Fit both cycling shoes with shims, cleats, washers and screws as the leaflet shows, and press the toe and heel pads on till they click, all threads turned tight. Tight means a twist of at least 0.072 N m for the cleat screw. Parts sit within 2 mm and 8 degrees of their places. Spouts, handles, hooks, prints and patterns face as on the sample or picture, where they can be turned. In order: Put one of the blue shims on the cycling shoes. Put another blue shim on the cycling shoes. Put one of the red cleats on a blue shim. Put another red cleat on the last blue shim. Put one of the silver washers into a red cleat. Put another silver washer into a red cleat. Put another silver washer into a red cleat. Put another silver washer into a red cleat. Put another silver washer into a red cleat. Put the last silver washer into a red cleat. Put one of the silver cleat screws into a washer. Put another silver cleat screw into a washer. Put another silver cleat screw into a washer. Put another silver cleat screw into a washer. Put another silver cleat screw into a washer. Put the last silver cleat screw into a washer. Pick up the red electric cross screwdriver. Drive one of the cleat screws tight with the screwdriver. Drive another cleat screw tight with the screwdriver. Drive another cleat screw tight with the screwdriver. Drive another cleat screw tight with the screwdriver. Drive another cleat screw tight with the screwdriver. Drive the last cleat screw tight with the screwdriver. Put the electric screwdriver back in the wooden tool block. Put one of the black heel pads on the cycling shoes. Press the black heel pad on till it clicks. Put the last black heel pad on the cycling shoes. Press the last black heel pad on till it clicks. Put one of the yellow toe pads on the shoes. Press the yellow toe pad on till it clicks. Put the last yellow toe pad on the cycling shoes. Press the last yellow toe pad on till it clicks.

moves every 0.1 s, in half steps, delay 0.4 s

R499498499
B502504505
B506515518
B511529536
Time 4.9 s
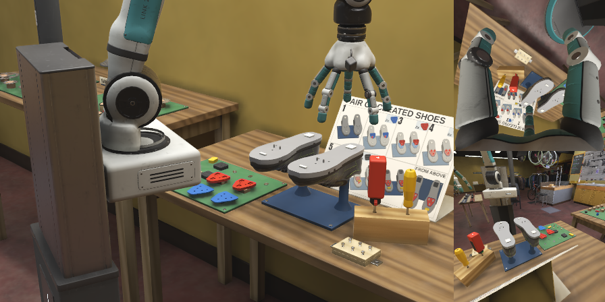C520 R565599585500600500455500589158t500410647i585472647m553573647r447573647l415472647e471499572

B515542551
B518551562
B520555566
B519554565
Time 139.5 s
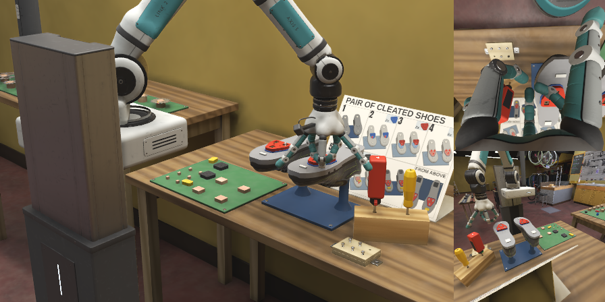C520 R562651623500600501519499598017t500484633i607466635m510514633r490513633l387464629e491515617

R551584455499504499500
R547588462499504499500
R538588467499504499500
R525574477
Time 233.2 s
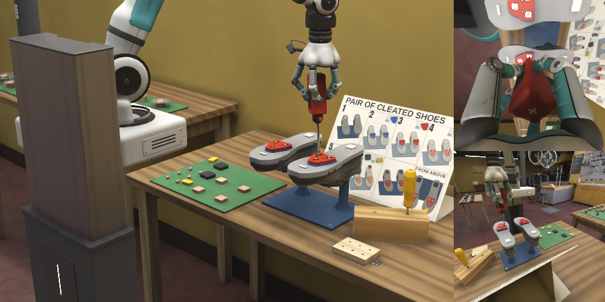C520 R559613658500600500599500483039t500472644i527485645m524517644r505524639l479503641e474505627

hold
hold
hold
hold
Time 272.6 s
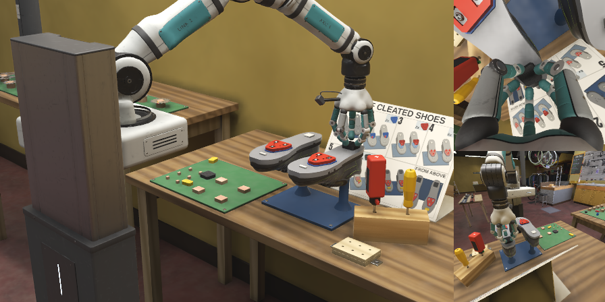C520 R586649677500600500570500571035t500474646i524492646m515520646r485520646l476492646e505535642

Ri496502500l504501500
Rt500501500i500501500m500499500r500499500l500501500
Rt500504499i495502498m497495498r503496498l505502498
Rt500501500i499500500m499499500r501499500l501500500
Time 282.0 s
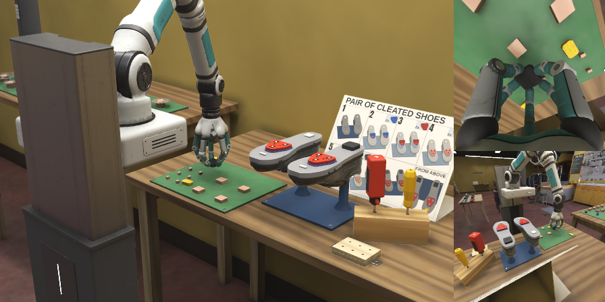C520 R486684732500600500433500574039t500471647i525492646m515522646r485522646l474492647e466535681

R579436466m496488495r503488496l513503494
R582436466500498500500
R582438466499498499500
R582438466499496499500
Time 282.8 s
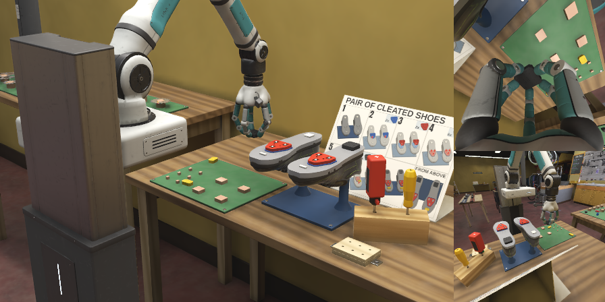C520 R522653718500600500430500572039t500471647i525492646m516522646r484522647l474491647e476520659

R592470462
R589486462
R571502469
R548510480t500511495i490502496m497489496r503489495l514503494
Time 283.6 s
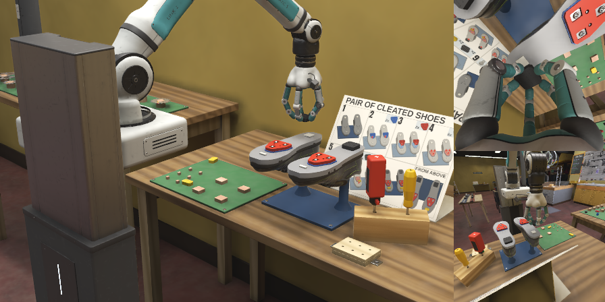C520 R557640704499600500429499570039t500471647i525492646m516522646r484521647l474491647e489524652

hold
R499498499
hold
hold
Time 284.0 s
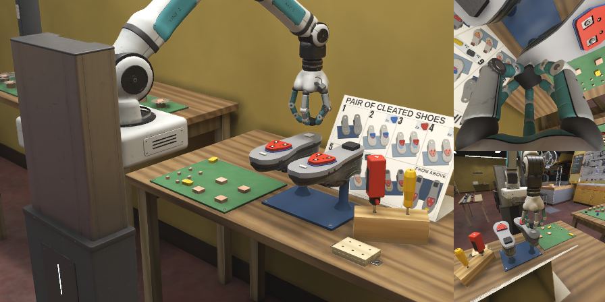C520 R560642703499600500429499570039t500471647i526491646m516521647r485521646l474491647e490525652

hold
Rt500512495r502489496
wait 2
R497506500
R496516501
R494528503
R494536500
R496534499
R499526499
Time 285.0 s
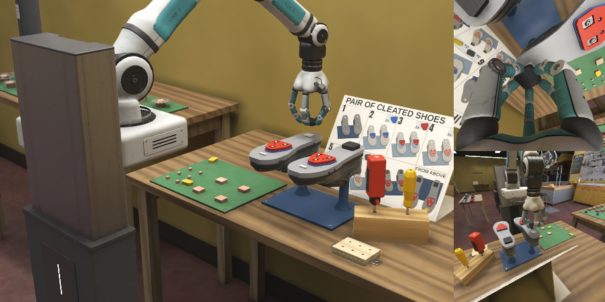C520 R559643704500600500429500570039t500471647i526491646m516521647r484521647l474491647e490525652

R499516499
R499510499
hold
Rr501490496l514502493
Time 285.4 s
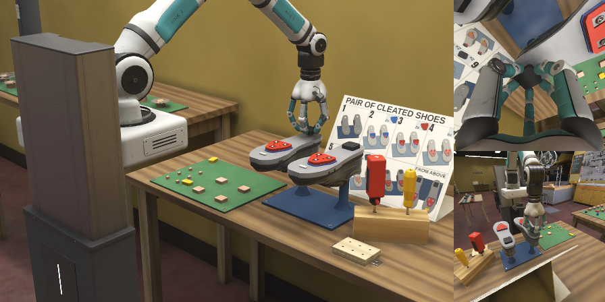C520 R559649704499600500429500570039t500471647i526491646m516521647r484521647l474491647e492528654

hold
hold
R500498497
hold
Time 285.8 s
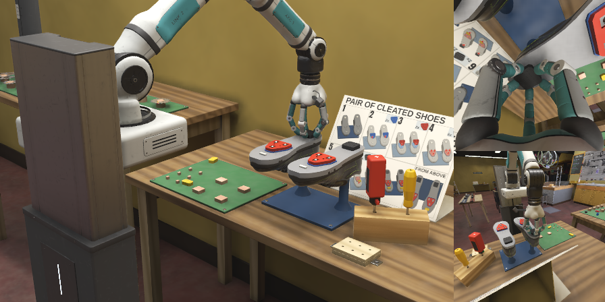C520 R559652704500600500429500570039t500471647i526491646m516521647r484521647l475491647e493529655

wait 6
Rt500509496i492501497m498492497r501493497l510502496
Rt500503499i498500499m499498499r500498499l503501499
Rt500499500i501500500m500501500r499500500l499500500
hold
Rt500499500i501500500m501500500r499500500
Rt500499500m501500500r499501500l499499500
Rt500497500i503499500m503502500r498503500l497499500
Rt500494500i507498500m505507500r495507500l493498500
Rt500495500i506498500m504506500r496505500
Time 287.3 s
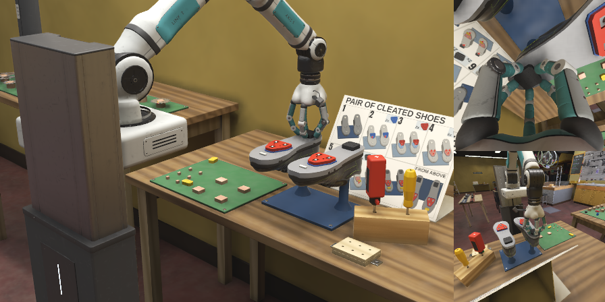C520 R559652704500600500429500570043t500469647i527491646m517523647r484523647l473491647e493529654

Rt500498500
Rl498500500
hold
R499496499
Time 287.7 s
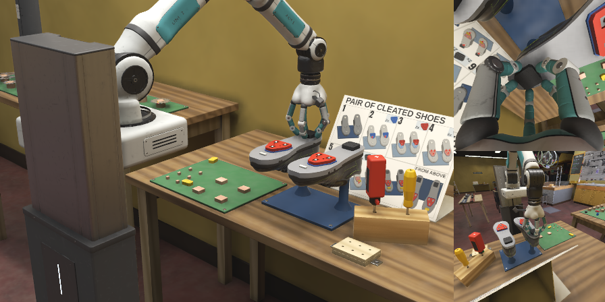C520 R559652704500600500429500570052t500464647i531490646m520527647r481527647l469489647e493529654

R499490499
R500484497t500503500i499501501m498498500r501498500l502501500
R501482496t500507500i495502501m496495500r503495500l506502500
R503484494t500509500i492503500m494492500r505493500l509503500
R503490494t500511500i490503500m493491500r507491500l510503500
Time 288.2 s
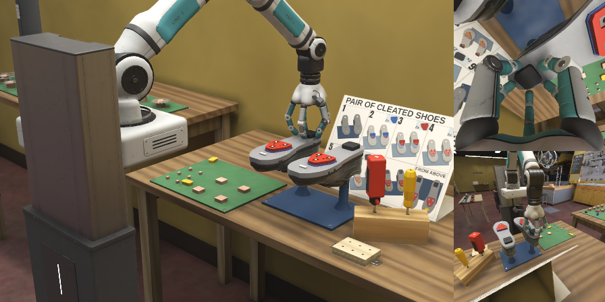C520 R559652704500600500429500570056t500464647i534489646m522529647r479529647l466489647e493529654

Rt500506500i494502500m496495500r504496500l505502500
Rt500505500i494502500m496495500r504495500l505502500
Rt500503498i495501498m497496498r502497498l504501498
Rt500507497i491503496m494492496r505492496l509503496
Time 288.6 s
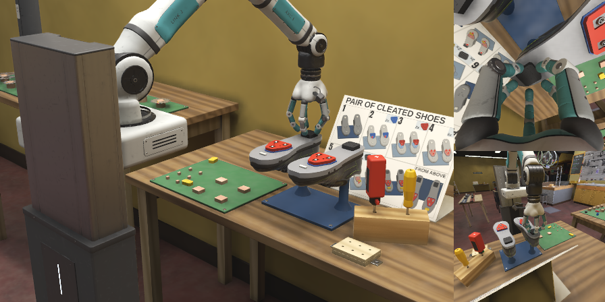C520 R559648703500600500429500570039t500473647i527491647m517523647r483523647l473491647e492527653

Rt500503500i497501500m498497500r502498500l503501500
Rt500502501i497501501m499498501r501498501l502501501
Rt500501502r501499502l501500502
Rt500502499i497501499m498497499r501498499l502501499
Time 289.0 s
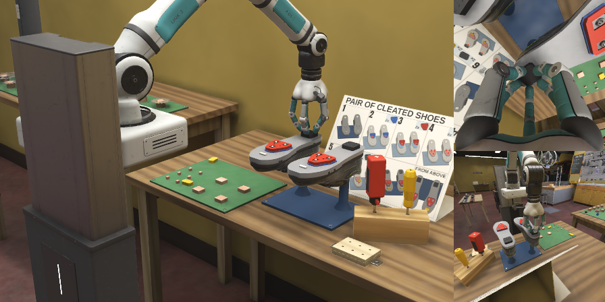C520 R559648703500600500429500570028t500478646i522493646m513518646r487518646l478493646e492527653

R499500499t500506497i492503496m494492496r505493496l508502496
R499506499t500501500i499500500m499499500r501499500l501500500
R499512499t500498501i502499501m501502501r499501501
R501516499t500497502m503504502r498503502
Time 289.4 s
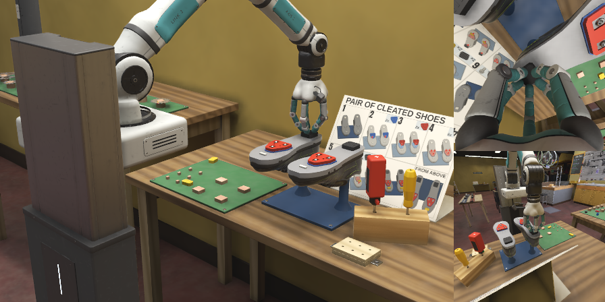C520 R559649703500600500429500570020t500482647i518494646m511515646r489515646l482494646e492527653

R500522497i503499502m503504502
R500530497t500496502m503504502r498503502l497499502
R499534499i503498502m503505502r497503502
R499534499t500494503i504498503m504505503r497503503l496498503
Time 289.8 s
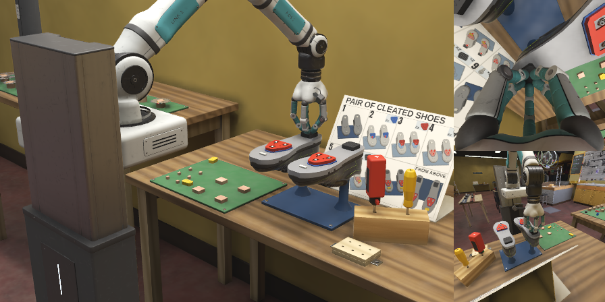C520 R559650703500600500429500570014t500485645i515495645m508511645r491512645l485495645e492528654

R499534499499500501500r496503503
Rt500493504i505497504m504506504r496504504l495498504
Rt500492504r495504504
R500530497t500489504i508496504m506509504r493507504l491497504
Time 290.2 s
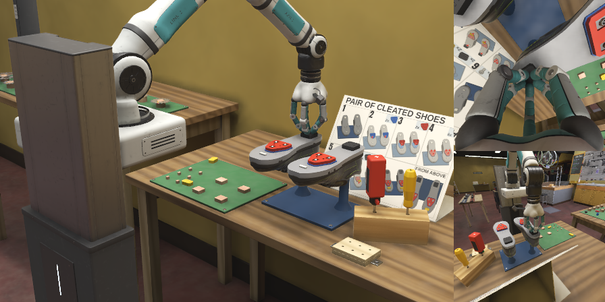C520 R559650703501600500429500570014t500485645i515496645m509512645r491513645l485495645e493529654

R500514497t500484504i512494504m509513504r489511504l486495504
R500498497t500479503i518493503m512517503r486516503l480493503
R500486497t500477502i522492502m514520502r484519502l476492502
R493476501t500493499i520493500m512517500r487517500l481494500
R470468518t500502498i505499499m503504499r497504499l497499499
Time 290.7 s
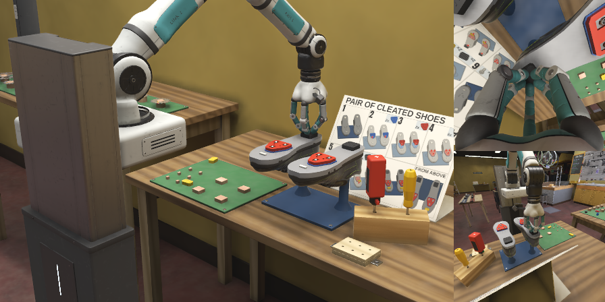C520 R559650703501600500429500570015t500484645i515496645m510512645r492513645l486495645e493529654

R448472538500498500500t500506499i496502499m497496499r504497499l505502499
R429486560500494500500i493503499m495493499r506494499l507503499
R418504568500490500500i494502499m496494499
R415520571500488500500t500501500
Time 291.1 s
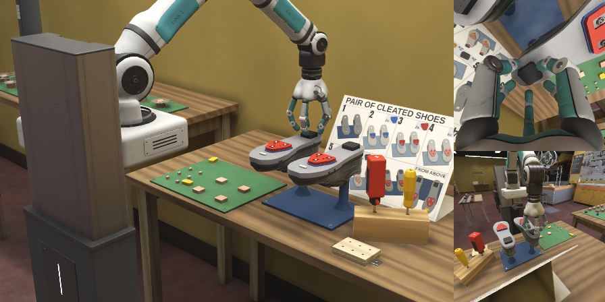C520 R559647704500600500429500570061t500461648i536488648m523532648r476530648l464488648e491527653

R417530570501488501500
R418536568501488501500l501500500
R420540567500488500500
R421542565500486500500
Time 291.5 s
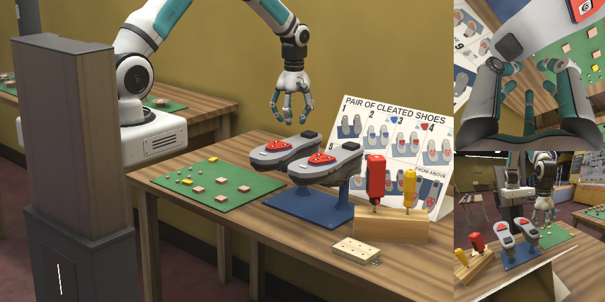C520 R543645717500600499425501567050t500467647i531490647m520527647r480527647l469490647e483524660

R421546565503486500500
R421546565503486500500
R424548565501488501500
R425550564501488501500
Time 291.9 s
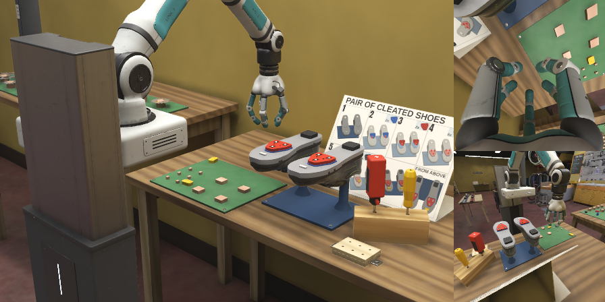C520 R528652731500600499420501560049t500468647i530490646m519526646r481527647l469490647e479527667

R424552562501488501500
R424552562500488500500
R425556561501488499500
R429560560503488500500
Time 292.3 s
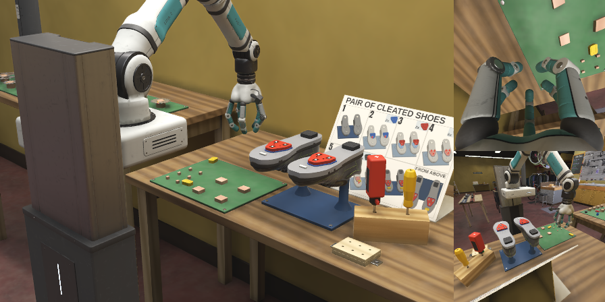C520 R511662746500600499415500552049t500468647i530490646m519526646r481527647l469490647e473534677

R437562553501490501500
R453556538501494501500
R470546521
R487528507
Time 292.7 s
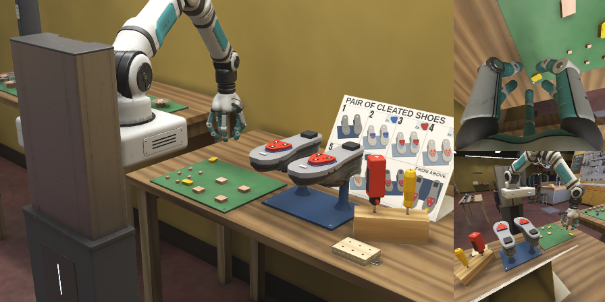C520 R493676761500600499410501543049t500468647i530490646m519526646r481527647l469490647e465549690

R496512501
hold
R501500499
hold
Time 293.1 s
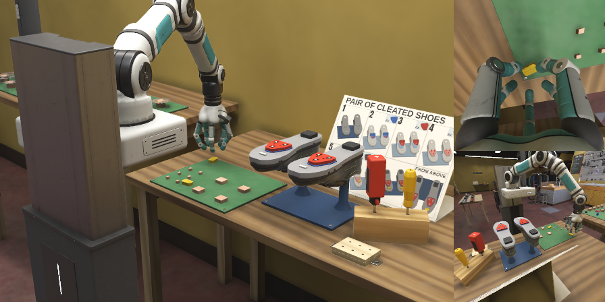C520 R484688769500600499408500540049t500468647i530490646m519526646r481527647l469490647e462559695

R500498497
R500498497
R500508497
R501520499
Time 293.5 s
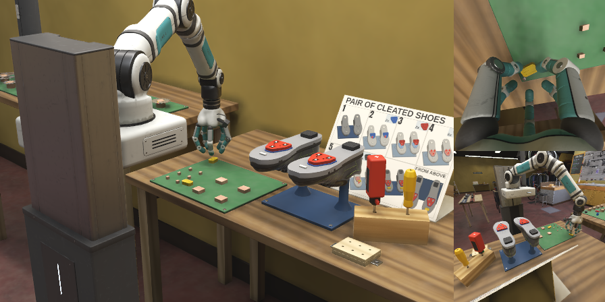C520 R484689769500600500408500540049t500468647i530490646m519526646r481527647l469490647e462560695

R501530499
R500532497
R500526497
R500516497
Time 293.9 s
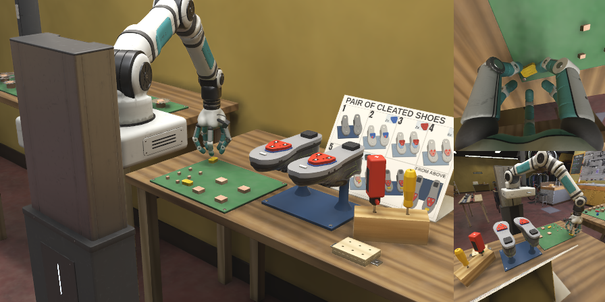C520 R484691769500600500408500540049t500468647i530490646m519526646r481527647l469490647e462561696

R500506497
hold
Rt500501500m500501500
Rt500505500i497501500m498498500r502497500l504501500
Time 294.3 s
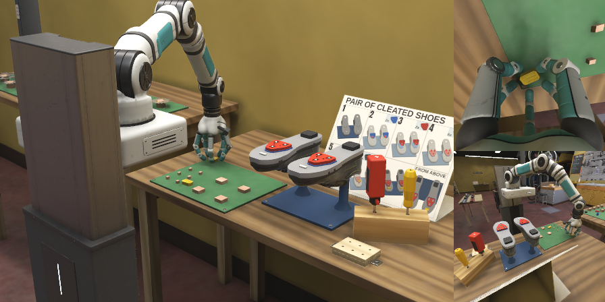C520 R484697770500600500408500540049t500468647i530490646m519526646r481527647l469490647e463565697

Rt500508500i494502500m496495500r504494500l507502500
Rt500510500i491503500m494492500r506492500l510503500
Rt500511500i489504500m493491500r507491500l500500499
Rt500506500i491503500m494492500r504494500l497499500
Rt500504500i501500500m501500500r503495500
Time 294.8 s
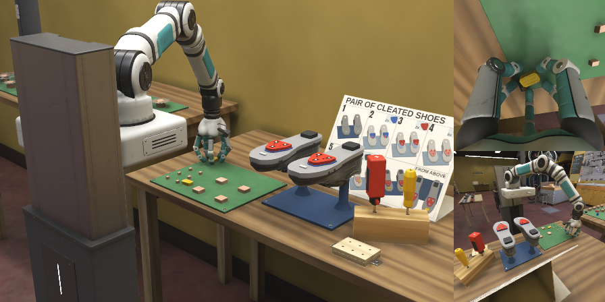C520 R484698769500600500408500540046t500471647i529490646m519525646r482525647l471491647e463566697

R500500497t500502499i497502498m499497498r501498499l505502499
Rt500505497i493503496m496493496r504494496l511504497
Rt500508495i487505493m492489493r507491493l514505494
Ri488504494
